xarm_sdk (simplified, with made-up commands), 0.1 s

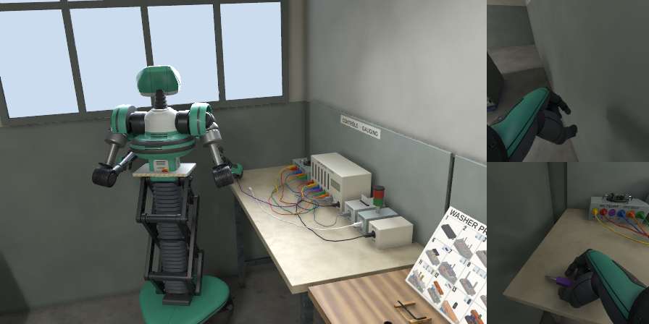R 391 -296 16, 55 17 -81, 29 -96 0, 14, tips 15 26 124, 15 68 125, 6 44 74, -10 40 66, -21 39 60. L 282 364 100, 57 15 -81, 27 -96 2, 13, tips 15 -27 125, 15 -66 125, 6 -43 74, -10 -40 66, -22 -39 60. Base. Camera -1954 -716 850, 94 15 -30, 14 -99 -5
right.set_servo_cartesian([391.5, -296.0, 16.2, -179.9, -35.5, 17.0])
right.set_gripper_position(128)
right.move_thumb(15.2, 26.2, 124.2)
right.move_index(15.3, 67.5, 125.5)
right.move_middle(6.4, 43.9, 74.3)
right.move_ring(-9.9, 40.4, 66.4)
right.move_little(-20.9, 39.0, 59.6)
left.set_servo_cartesian([282.0, 364.4, 99.7, 178.8, -36.3, 16.3])
left.set_gripper_position(112)
left.move_thumb(14.8, -27.3, 124.8)
left.move_index(15.1, -66.5, 125.4)
left.move_middle(6.5, -43.4, 74.0)
left.move_ring(-10.0, -40.4, 65.7)
left.move_little(-21.6, -39.2, 59.6)
base.move(0.0, 0.0, 0.0)

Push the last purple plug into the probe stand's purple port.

right.set_servo_cartesian([391.4, -295.8, 15.1, -179.9, -35.5, 16.9])
right.set_gripper_position(127)
right.move_thumb(15.5, 26.9, 124.3)
right.move_index(15.1, 66.8, 124.8)
right.move_middle(6.4, 44.2, 73.8)
right.move_ring(-9.9, 40.5, 66.4)
right.move_little(-20.6, 39.0, 59.6)
left.set_servo_cartesian([281.9, 364.5, 99.7, 178.8, -36.3, 16.3])
left.set_gripper_position(113)
left.move_thumb(15.0, -27.3, 124.3)
left.move_index(15.0, -66.4, 125.4)
left.move_middle(6.4, -43.4, 74.1)
left.move_ring(-10.0, -40.4, 65.4)
left.move_little(-21.3, -39.2, 59.3)
base.move(0.1, 0.1, 0.0)
